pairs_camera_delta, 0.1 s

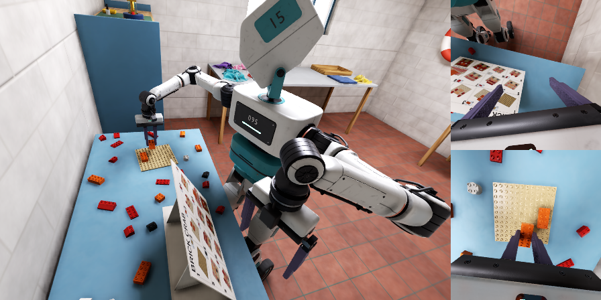R -405 -40 1181, -13 80 58, -91 13 -38, 30. L 93 227 504, -12 81 58, 63 51 -58, 128. Base. Camera 1533, 12 -81 -58

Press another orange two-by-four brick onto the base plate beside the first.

R: position x=+22 y=+24 z=-14 rotation rx=+0.0 ry=-3.4 rz=-3.0 grip=-9 | L: position x=+0 y=+0 z=+0 | base forward=+0 left=+0 turn_left=+0.0
